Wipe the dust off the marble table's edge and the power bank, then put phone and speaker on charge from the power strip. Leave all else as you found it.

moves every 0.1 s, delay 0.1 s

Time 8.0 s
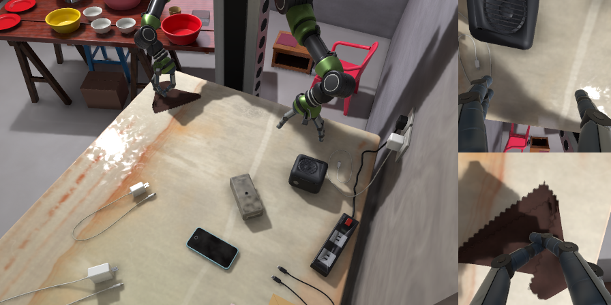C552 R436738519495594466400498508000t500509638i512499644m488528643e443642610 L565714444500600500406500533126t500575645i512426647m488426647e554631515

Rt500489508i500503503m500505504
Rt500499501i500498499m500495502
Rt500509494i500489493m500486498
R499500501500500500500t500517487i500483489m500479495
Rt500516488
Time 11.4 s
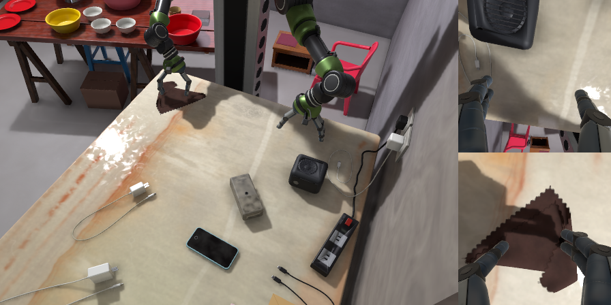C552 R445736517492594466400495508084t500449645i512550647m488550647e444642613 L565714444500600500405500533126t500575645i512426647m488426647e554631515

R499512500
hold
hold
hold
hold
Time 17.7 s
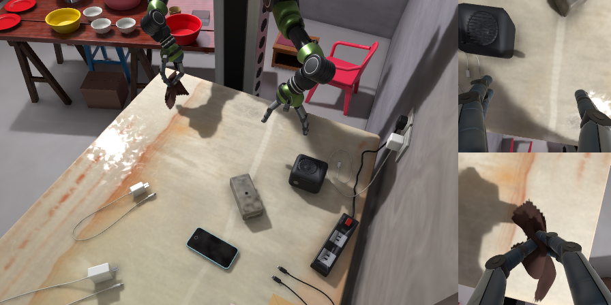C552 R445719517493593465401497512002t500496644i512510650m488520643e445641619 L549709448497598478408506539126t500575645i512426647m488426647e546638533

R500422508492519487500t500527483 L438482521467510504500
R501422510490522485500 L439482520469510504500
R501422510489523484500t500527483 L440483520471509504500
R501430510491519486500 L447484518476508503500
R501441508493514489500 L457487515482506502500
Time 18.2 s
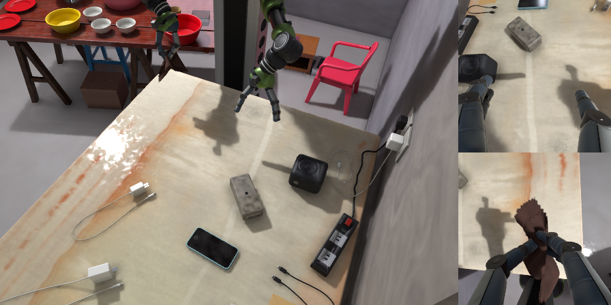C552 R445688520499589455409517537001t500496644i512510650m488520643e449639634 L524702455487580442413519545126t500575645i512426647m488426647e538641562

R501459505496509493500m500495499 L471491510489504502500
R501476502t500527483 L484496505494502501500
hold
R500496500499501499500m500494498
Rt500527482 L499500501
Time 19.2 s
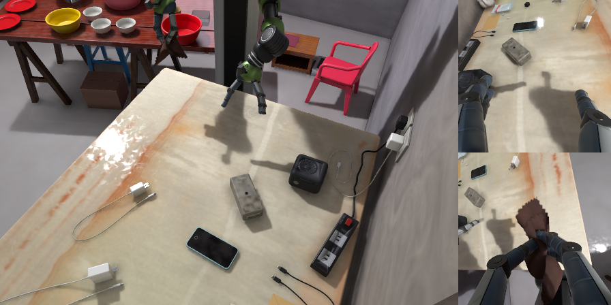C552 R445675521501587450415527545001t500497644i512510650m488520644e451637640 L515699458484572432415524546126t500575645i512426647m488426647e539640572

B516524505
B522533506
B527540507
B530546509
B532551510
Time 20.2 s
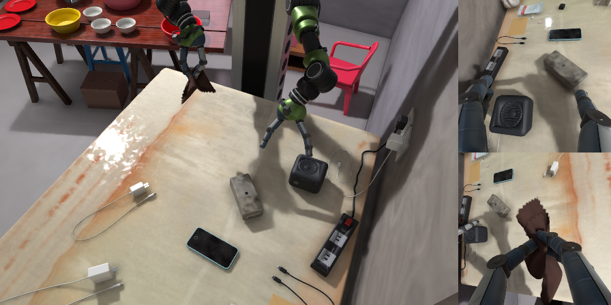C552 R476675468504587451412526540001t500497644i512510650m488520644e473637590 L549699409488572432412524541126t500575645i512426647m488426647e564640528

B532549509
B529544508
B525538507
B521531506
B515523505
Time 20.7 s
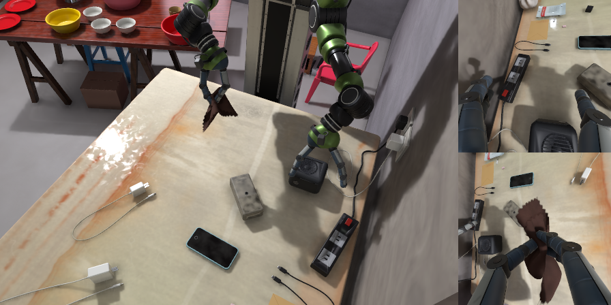C552 R493675441505587451411526537001t500497645i512510650m488520644e487637562 L568700384490572432411524538126t500575645i512426647m488426647e580640503

B509514503
B504506501
hold
hold
hold
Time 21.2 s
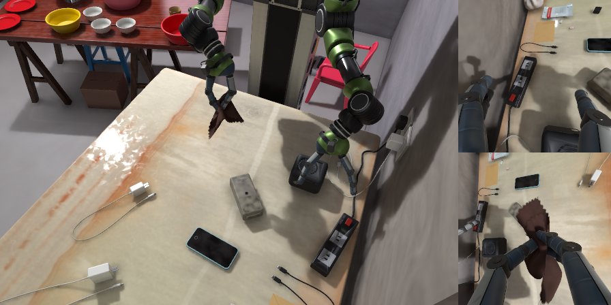C552 R497675436506587451411526536001t500497645i512510650m488520643e491637555 L572699380490572431411524538126t500575645i512426647m488426647e585640496

hold
hold
hold
hold
hold
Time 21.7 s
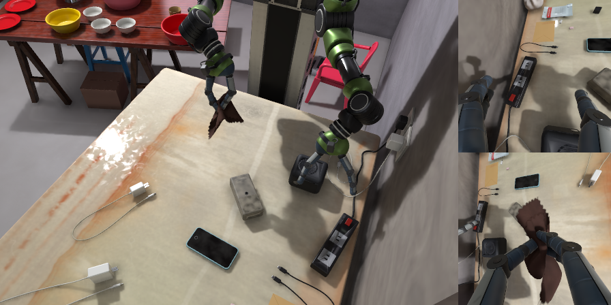C552 R497675435506587451411526536001t500497645i512510650m488520643e491637554 L572700379490572431410524538126t500575645i512426647m488426647e585640496

hold
R500502501 L500501501
R500508501e500509500 L500508501e500509500
R500518501e500518500 L500518500e500518500
R500527501e500526500 L500527500e500526500
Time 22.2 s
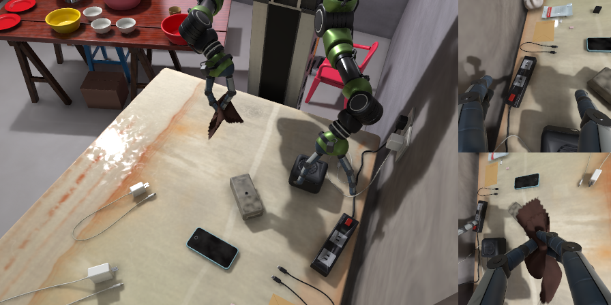C552 R497676436506587451411526536001t500497645i512510650m488520643e491638554 L572700379490572431411524538126t500575645i512426647m488426647e585641496

R500532501e500529500 L500532501e500529499
R500533501e500529500 L500533501e500529499
R500530501e500529500 L500530501e500529500
R500523501e500529500 L500522501e500528501
L500513501
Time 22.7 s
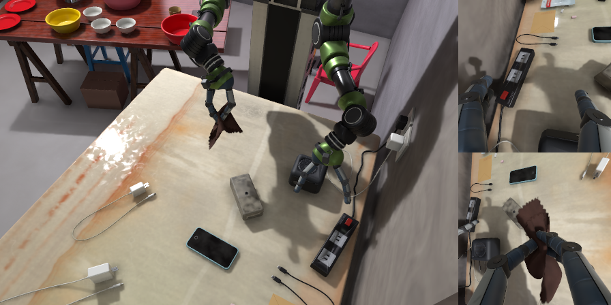C552 R497689436506587451411526536001t500497645i512510650m488520643e491648554 L572713379490572431411524538126t500575645i512426647m488426647e585651495

hold
hold
hold
hold
hold
R503507515500495501500
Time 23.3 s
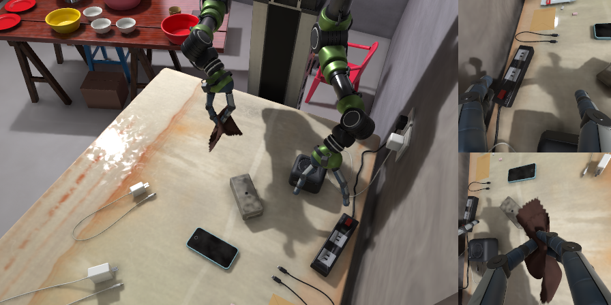C552 R497691436506587451411526536001t500497645i512510650m488520643e491653554 L572715380490572431411524538126t500575645i512426647m488426647e585656496

R505515530500489502500
R508522548500481504500
R510525559500474506500 L501499501
R511526566501468507500
R512525569501465508500
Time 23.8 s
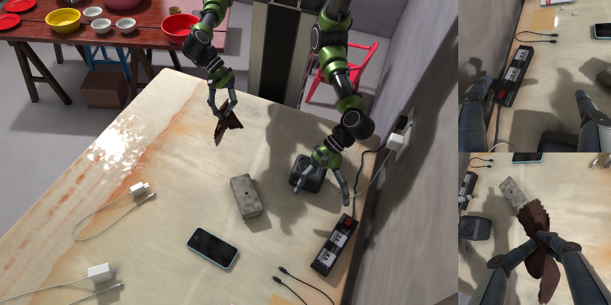C552 R499697447510587452405522521001t500497645i512510650m488519643e494650562 L572716380490572431411524538126t500575645i512426647m488426647e585656496

R512525570501462508500
R512525570501460509500i500466482 L500500500
R511527569502458509500
R511529568502458509500
R511533565502458509500
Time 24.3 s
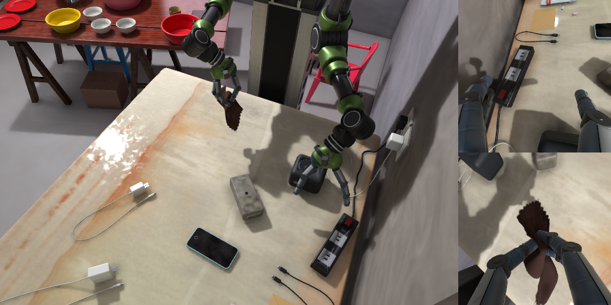C552 R504708477523590462406509466001t500497644i512511650m488519643e501645572 L572715380490572431411524538126t500575645i512426647m488426647e585656496

R510538562502458509500
R509545554502462509500
R507550544502468508500
R504549530501478505500
R502544518501487503500
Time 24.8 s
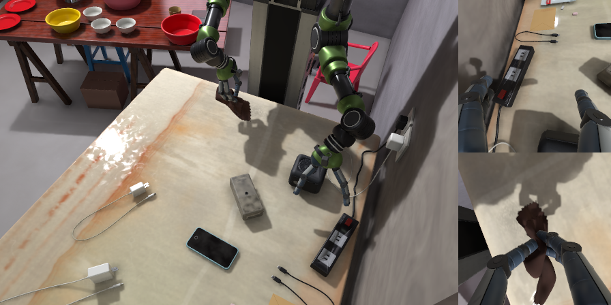C552 R508725499527593477434501425000t500497644i512511650m488519643e497642577 L572715380490572431411524538126t500575645i512426647m488426647e585656496

R501536508
R501529504
R500519502
hold
R500505501
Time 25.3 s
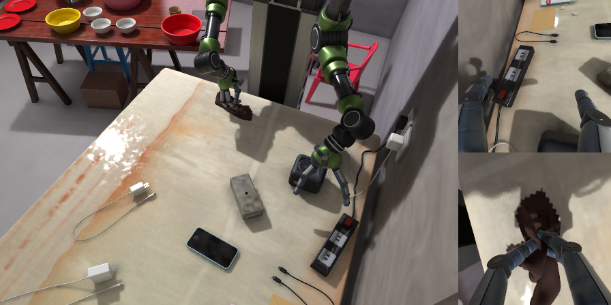C552 R509737502528594480440500420000t500498644i512511650m488519643e493644575 L572715380490572431411524538126t500575645i512426647m488426647e585656496

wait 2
Rt500526483
hold
R505504498
R517504493
R529503487
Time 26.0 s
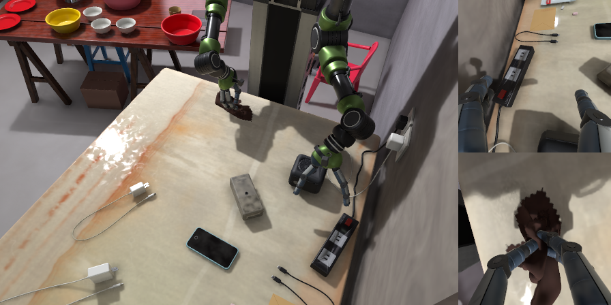C552 R510737502527594480440500420000t500498644i512512651m488519643e493644574 L572715380490572431411524538126t500575645i512426647m488426647e585656496

R538503483
R543503481
R545503480
R547502481
R547502481
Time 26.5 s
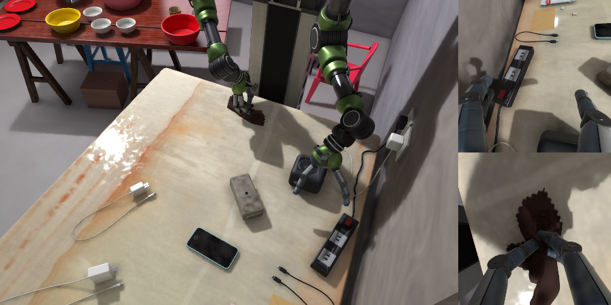C552 R523737495527594480440500420000t500498644i512512651m488519643e475648567 L572715380490572431411524538126t500575645i512426647m488426647e585656496

R544502488
R536502501
R520502514
R497502521
R476502523
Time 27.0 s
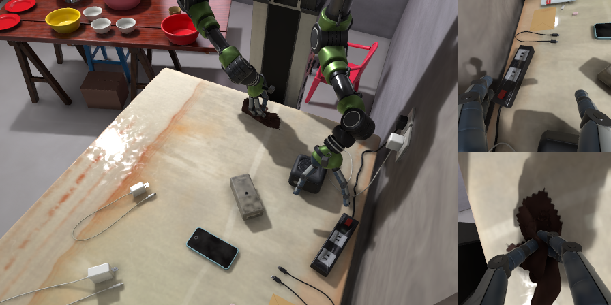C552 R537737492527594479440499420000t500499644i512512651m488519643e468651556 L572716379490572431411524538126t500575645i512426647m488426647e585656496

R463502523
R457503522
R456503522
R456502523
R457502524
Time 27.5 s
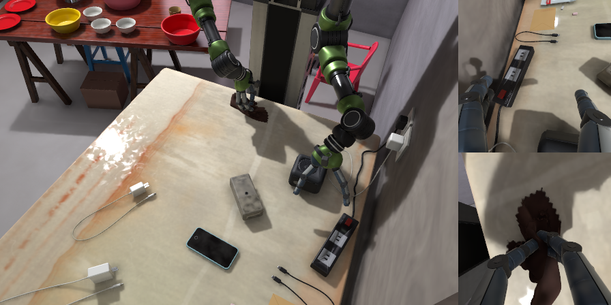C552 R523737501528594479441500420000t500499644i512512651m488519643e470646568 L572715380490572431411524538126t500575645i512426647m488426647e585656496

R468502524
R490502523
R511502517
R527503505
R536502494
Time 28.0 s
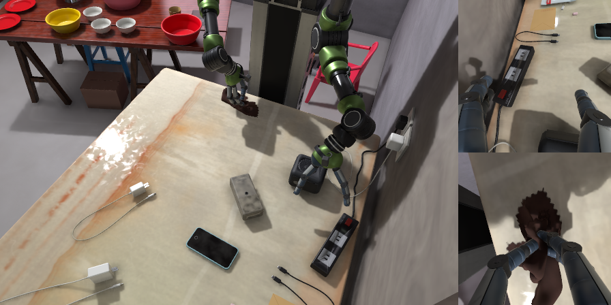C552 R516737508528594479440500420000t500499644i512512651m488519643e480642579 L572715380490572431410524538126t500575645i512426647m488426647e585656496

R542502486
R546502482
R548502482
R547502482
R543502484
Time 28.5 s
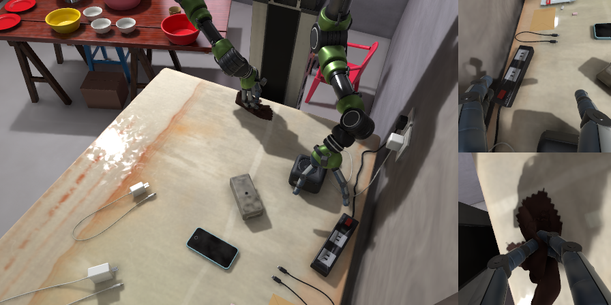C552 R530737503527594479440500420000t500499644i512512651m488519643e461646564 L572715380490572431411524538126t500575645i512426647m488426647e585656496

R534502487
R522502492
hold
R505502499
hold
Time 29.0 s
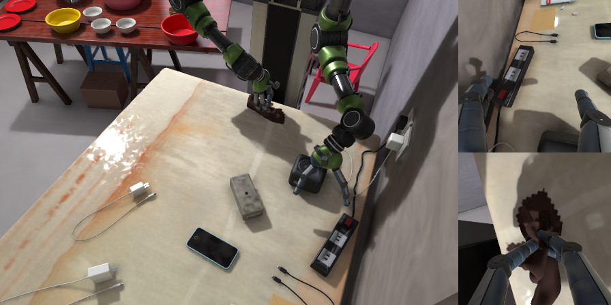C552 R542737498527594480440500420000t500499644i512512651m488519643e462651553 L572715380490572431411524538126t500575645i512426647m488426647e585656496

hold
hold
R500487498
R500470496
R499451491500501500500
R498438487500502500500
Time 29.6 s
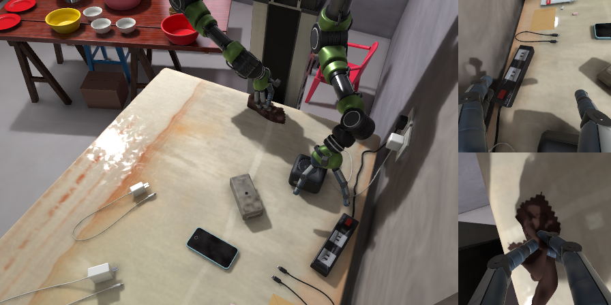C552 R543732497528594480440500420000t500499644i512512651m488519643e462650553 L572715379490572431411524538126t500575645i512426647m488426647e585656496

R498434481500505500500
R498434474500508500500
R498438464501512500500
R498443455501516500500
R497451447501520500500
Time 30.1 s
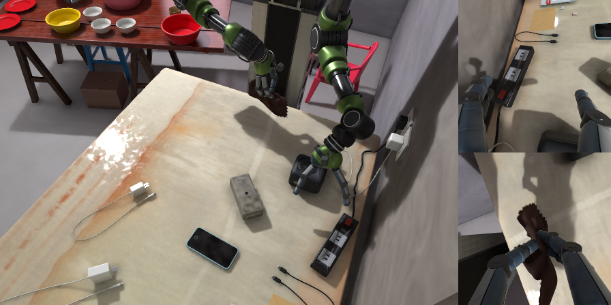C552 R542707488526594478433501426000t500499644i512512651m488520643e464650557 L572715380490572431411524538126t500575645i512426647m488426647e585656496

R496459441501523499500
R493468437501525499500
R491475433502527498500
R489483431502528498500
R487490430502528497500
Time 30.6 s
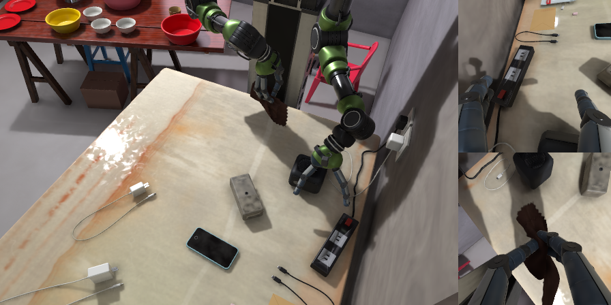C552 R539693463519594473413504451000t500499644i512512651m488520643e476654548 L572715379490572431411524538126t500575645i512426647m488426647e585656496

R485497429502528497500
R483503430501528496500
R481510431501528496500
R479516433501528496500
R477523436501527496500
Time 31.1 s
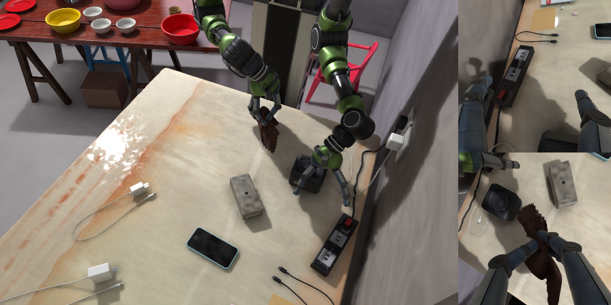C552 R533693438514594470402509483000t500500643i512512651m488520644e485657533 L572716379490572431411524538126t500575645i512426647m488426647e585656496

R476530440501526495500m500493498
R476540446500524495500
R478548454500521496500
R483553465499516497500
R488554477499510498500
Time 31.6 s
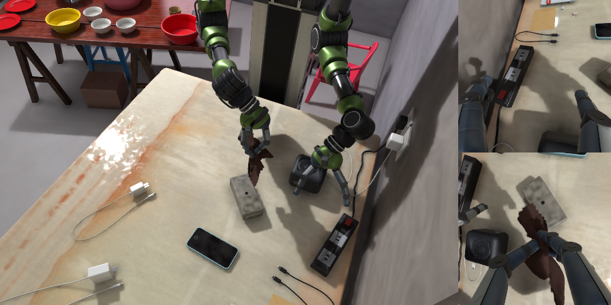C552 R523707413509594468403516520000t500500643i512512651m488521644e488657520 L572716379490572431411524538126t500575645i512426647m488426647e585656496

R493547487
R496538495
R499530498
R500525500
R500517501
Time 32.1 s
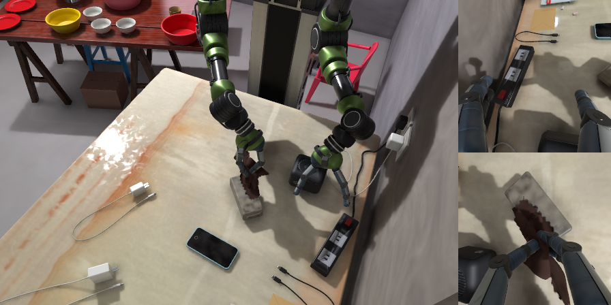C552 R521724407508594467405517525000t500500643i512512651m488521644e488657514 L572716379490572431411524538126t500575645i512426647m488426647e585656496

hold
hold
hold
hold
hold
R504503490
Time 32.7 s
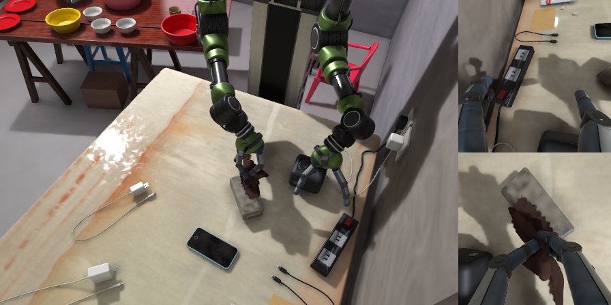C552 R521726407508594466405517525000t500501643i512512650m488521644e488657514 L572716380490572431411524538126t500575645i512426647m488426647e585656496

R508503478
R511503467
R513503462
R514502460
R514502460
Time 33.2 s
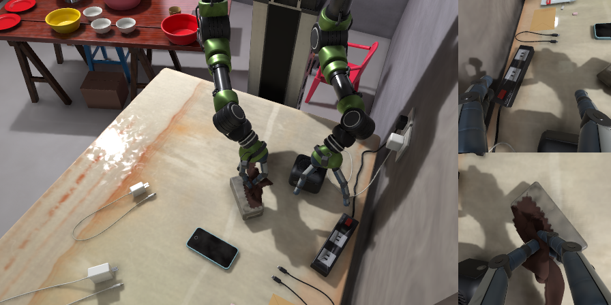C552 R524726397508594466405517525000t500501643i512512650m488521644e490655504 L572715380490572431411524538126t500575645i512426647m488426647e585656496

R513502460
R510502461
R499502465
R485502471
R471502480
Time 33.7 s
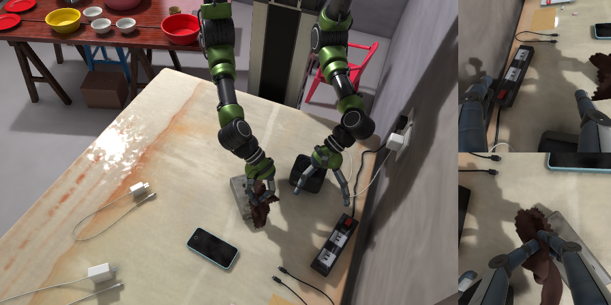C552 R527726382508594467405517525000t500501643i512512650m488521644e493648486 L572716379490572431410524538126t500575645i512426647m488426647e585656496

R465502491
R466502507
R472502523
R479502536
R483502542
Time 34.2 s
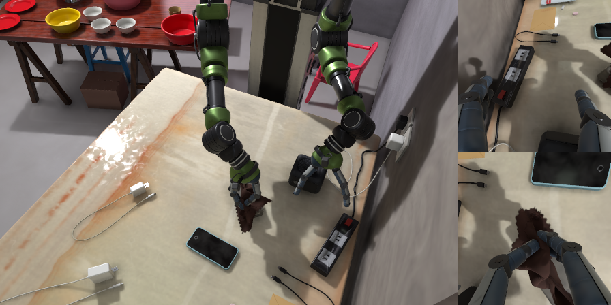C552 R516726381508594466405517525000t500501643i512512651m488521644e490647484 L572716379490572431411524538126t500575645i512426647m488426647e585656496

R485502544
R487502545
R489502545
R494503544
R507502537
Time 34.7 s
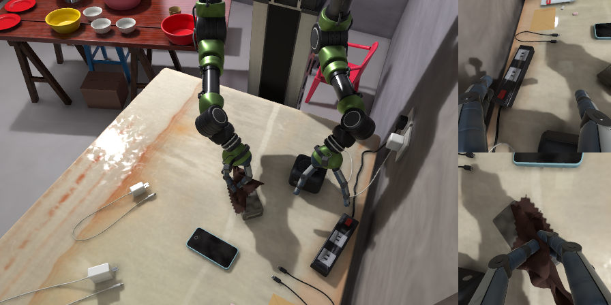C552 R511726395508594466405517525000t500501643i512512651m488521644e487654502 L572716379490572431410524538126t500575645i512426647m488426647e585656496

R521502529
R532502518
R535502506
R531502490
R525502476
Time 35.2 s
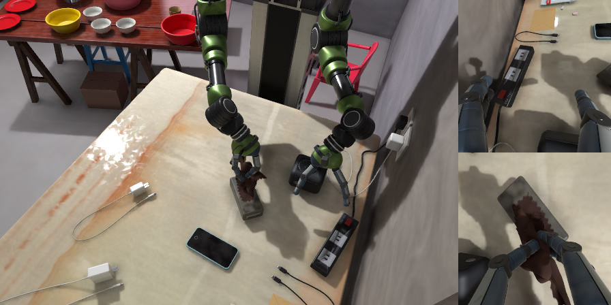C552 R519726404507594466405517526000t500501643i512512651m488521644e488656511 L572715380490572431411524538126t500575645i512426647m488426647e585656496

R519502466
R516502462
R515502460
R514502461
R513502463
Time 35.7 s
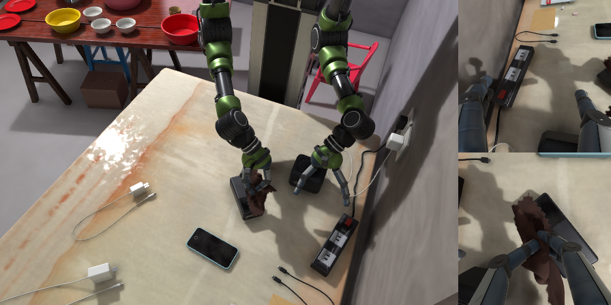C552 R526726391508594466405517526000t500501643i512512650m488521644e491653497 L572716379490572431411524538126t500575645i512426647m488426647e585656496

R512502467
R509501477
R505501487
hold
hold
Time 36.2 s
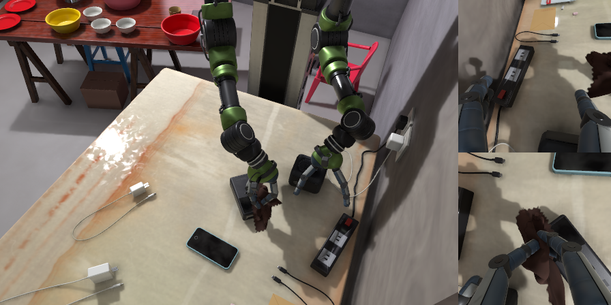C552 R529726380508594467405517526000t500501643i512512651m488521644e494646483 L572716379490572431410524538126t500575645i512426647m488426647e585656496

hold
R500502502
hold
R500495502
R500481502
R500464502499500500500
R501448502497500501500
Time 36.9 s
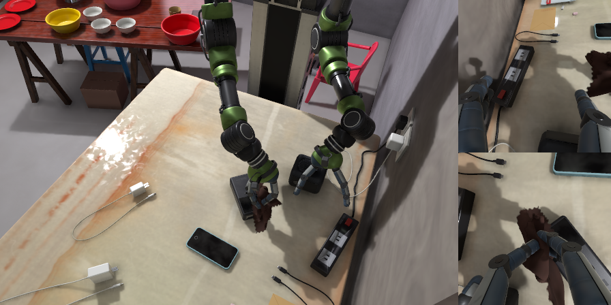C552 R530725380508594467405517525000t500501643i512512651m488521644e494647483 L572716379490572431410524538126t500575645i512426647m488426647e585656496

R501439505493500503500
R502435507488501506500
R503434510483501508500
R504434511479500510500
R504435512476500510500
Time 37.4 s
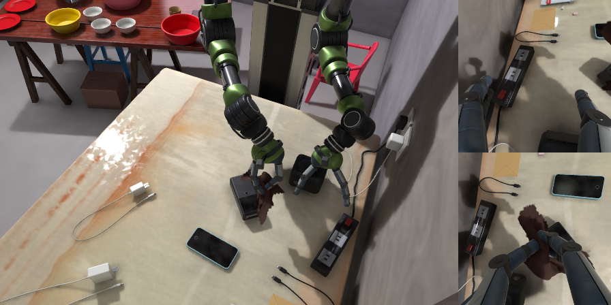C552 R530703381503590457404515524000t500501643i512512651m488521644e494651494 L572716379490572431410524538126t500575645i512426647m488426647e585656496

R504437512475500511500
R504445511478500510500
R503455508482500508500
R502469506487500505500
R501482504
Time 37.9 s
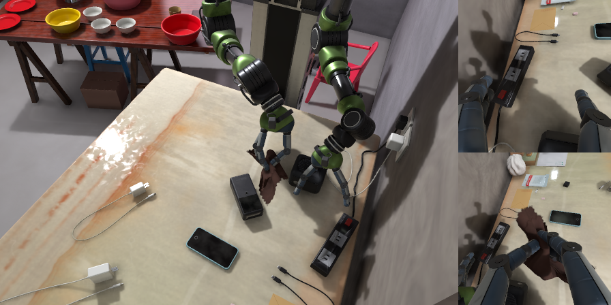C552 R532679384491573432402507520000t500501643i512512651m488521644e493655506 L572715379490572431410524538126t500575645i512426647m488426647e585656496

hold
hold
R500498501
hold
R500499501
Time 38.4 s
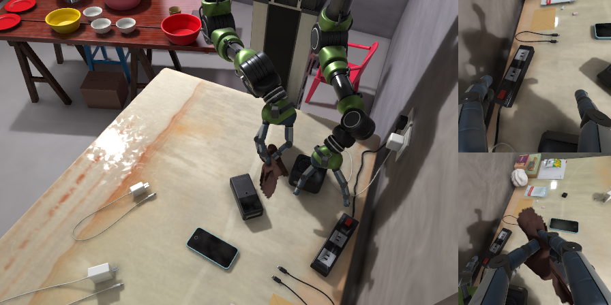C552 R532675385490568427402507520000t500501643i512513651m488521644e493656509 L572716379490572431411524538126t500575645i512426647m488426647e585656496

hold
hold
hold
hold
hold
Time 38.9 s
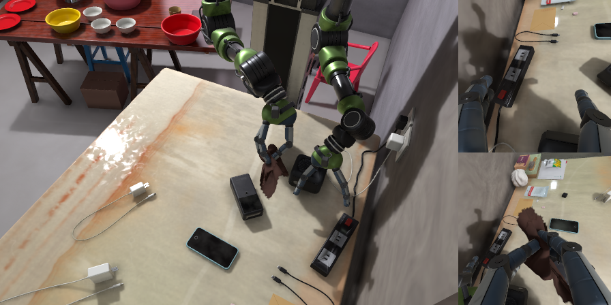C552 R532675384490568427402507520000t500501643i512513651m488521644e493656509 L572716379490572431411524538126t500575645i512426647m488426647e585656496

R485502507501502501500
R470505514502504502500
R452508521503506503500
R442510526503507504500
R436510529503508504500
R433510531504508504500
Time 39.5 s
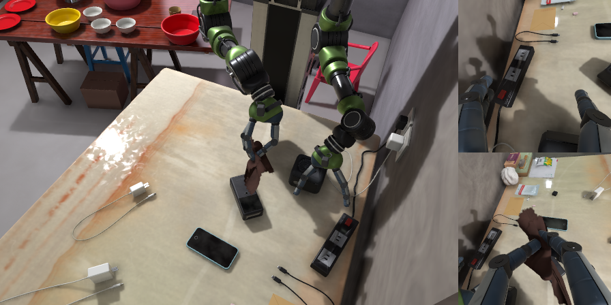C552 R522676388486569429403504524000t500501643i512513651m488521644e490657515 L572716379490572431410524538126t500575645i512426647m488426647e585656496

R433508531504509504500
R433507531505509504500
R433506532505510504500
R433506533505510504500
R434506535505510503500
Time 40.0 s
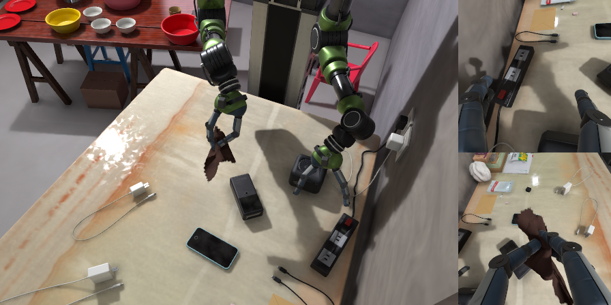C552 R493680402474572436407497536000t500501642i512513651m488521644e487658528 L572716379490572431411524538126t500575645i512426647m488426647e585656496

R435505536506510503500
R436505537506510502500
R437505539506510502500t500522485
R438505541506510502500
R439504542506511502500
